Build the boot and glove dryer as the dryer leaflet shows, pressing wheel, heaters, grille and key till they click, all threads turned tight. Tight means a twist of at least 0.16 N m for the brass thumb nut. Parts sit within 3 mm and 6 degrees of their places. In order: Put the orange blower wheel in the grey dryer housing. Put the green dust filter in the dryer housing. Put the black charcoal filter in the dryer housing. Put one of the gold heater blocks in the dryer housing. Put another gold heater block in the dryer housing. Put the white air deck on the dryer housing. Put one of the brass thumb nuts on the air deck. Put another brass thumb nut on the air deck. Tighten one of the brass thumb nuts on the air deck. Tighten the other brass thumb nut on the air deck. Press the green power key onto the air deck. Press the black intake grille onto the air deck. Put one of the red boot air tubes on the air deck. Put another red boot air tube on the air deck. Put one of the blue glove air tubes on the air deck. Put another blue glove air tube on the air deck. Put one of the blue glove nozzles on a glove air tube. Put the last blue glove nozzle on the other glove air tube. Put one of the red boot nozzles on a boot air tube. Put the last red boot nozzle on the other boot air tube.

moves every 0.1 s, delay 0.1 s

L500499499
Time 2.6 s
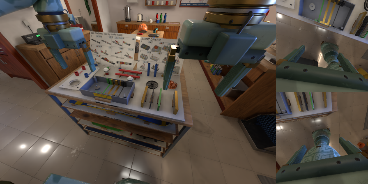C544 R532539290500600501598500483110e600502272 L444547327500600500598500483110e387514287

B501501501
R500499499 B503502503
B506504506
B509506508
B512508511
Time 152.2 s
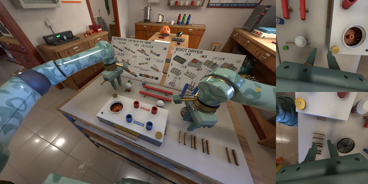C544 R560597299499600499507501600035e623547263 L471596359516599497456504410035e411550309

R550500513501520499500 L506501518499473496500
R550500514500520499500 L507500519500474495500
R549501514500520499500 L506500519500474494500
R544503512500518499500 L506500519500474494500
R536504510501515499500 L506500519501474495500
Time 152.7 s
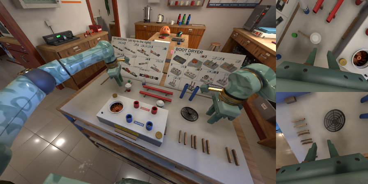C544 R587597306500600500543501590035e631546249 L475596370526597505507503400035e415550310

R523507506501509499500 L506500520501474495500
R511510503500504499500 L505500520502474495500
R503507501 L504500520503473495500
L505500520503473495500
L505500520503474496500
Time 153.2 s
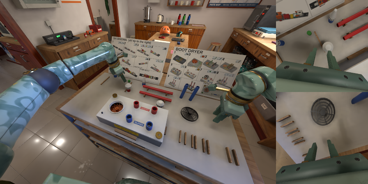C544 R594601308501600500551500586035e632547247 L478597381528593522555503417035e418550311

L504499520504474496500
L504499520504474496500
L503500520504474497500
L503500520505473497500
L503500520506473498500
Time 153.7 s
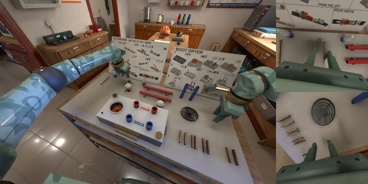C544 R594601308501600500551500586035e632547247 L480597393519590540589502455035e425550313

L502500519506474498500e521495505
L502502518505474498500e525495504
L502505519505474498500
L502511518505475499500
L501520512504481499500
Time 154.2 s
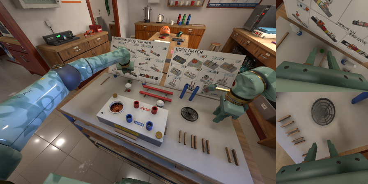C544 R594601308501600500551500586035e632547247 L482600404498585552600500503035e441549315

L501527506503489500500
L500524503502495500500
L500517500
L500509499
hold
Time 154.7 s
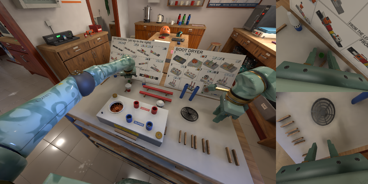C544 R594601308501600500551500586035e632547247 L482611406493584554599499514035e449554314

hold
hold
L501504499500501500500
L502510499
L502512500500501500500
L501511500
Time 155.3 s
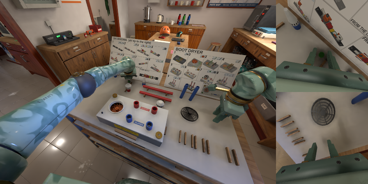C544 R594601308501600500551500586035e632547247 L483614406494584554599499513035e451556313

L500510499
L500508499
L500504500
hold
L500500499
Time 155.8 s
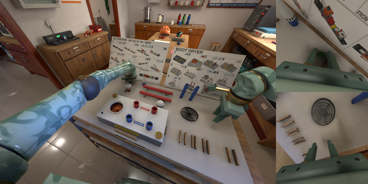C544 R594601308501600500551500586035e632547247 L483618406494584554599499512035e453558313

hold
hold
L500499500500500500465
hold
L500499499
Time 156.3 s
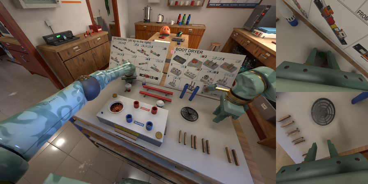C544 R594601308501600500551500586035e632547247 L483618406494584554599499512021e453558313

hold
hold
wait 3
L500498500
L499492500
L498486498500502499500
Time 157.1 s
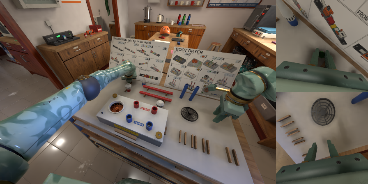C544 R594601308501600500551500586035e632547247 L483618406494584554599499512020e452558313

L491485492500508499500
L482487484500514500500e439492502
L474489477499520500500e430492496
L471491471499524500500e429495488
L470491469499526500500e434497482
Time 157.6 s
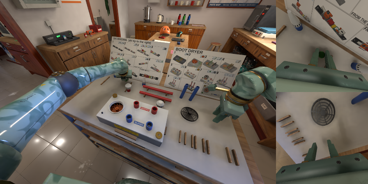C544 R594601308501600500551500586035e632547247 L474611398507583555599500488020e420554311

L470491468499526500500e442497478
L473492467499527499500e449497476
L477492466499527499500
L480492464500526500500
L483491462500526500500
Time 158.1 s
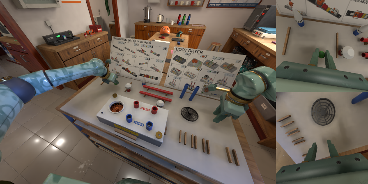C544 R594601308501600500551500586035e632547247 L459606380532583545581500442020e393552298

L486491461499527500500
L488491460499527500500
L491492459499527500500
L493491458499527500500
L496491456499526499500
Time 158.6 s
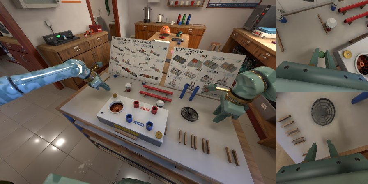C544 R594601308501600500551500586035e632547247 L453601358549584524544500410020e380550286

L500491455499526499500
L503491454500527500500
L506491452500527500500
L507491452499527500500
L507492454499526500500e497493496
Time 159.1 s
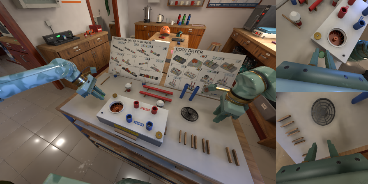C544 R594601308501600500551500586035e632547247 L454596332555584499496501400020e375549278

L507495460499522500500
L506498468499518500500
L503503479499512499500
L502507489500506499500
L501506495
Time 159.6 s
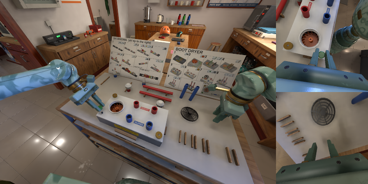C544 R594601308501600500551500586035e632547247 L456596315551584480464501407020e374548277

L500502499500501500500
L500500500
hold
hold
L501502499
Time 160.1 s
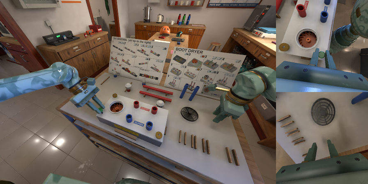C544 R594601308501600500551500586035e632547247 L456597315551583480462501407020e374548277

L502504499
L502505499
L502504499
L501504499
L500505500
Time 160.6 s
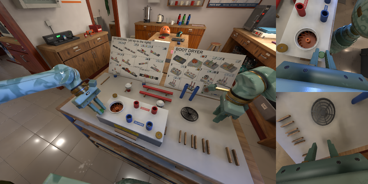C544 R594601308501600500551500586035e632547247 L457599315551583480462501407020e374549278

L500506500
L500505500
L500505500
L500504499
hold
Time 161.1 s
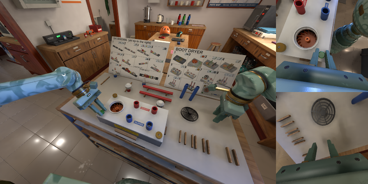C544 R594601308501600500551500586035e632547247 L457602315552583480462501407020e374550278

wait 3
L501501500
L501500500
L501498500
hold
L501497500
hold
hold
L501498500500500500511
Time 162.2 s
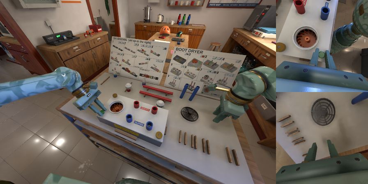C544 R594601308501600500551500586035e632547247 L457602315551584480462501407020e375550278

L501500500
hold
hold
hold
L500498499
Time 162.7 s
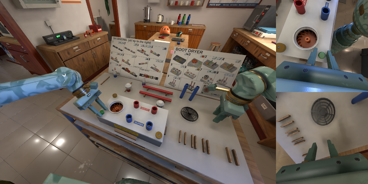C544 R594601308501600500551500586035e632547247 L458602315551583480462501407031e375550278

L500492499
L499485500
L496481505
L493481512
L486490524
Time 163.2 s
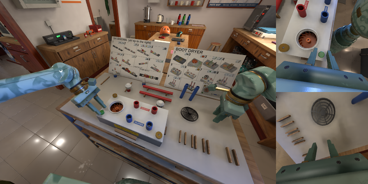C544 R594601308501600500551500586035e632547247 L456594317551584480462501407031e375548278

L480499533
L481505532
L484507527
L490509516
L496511507
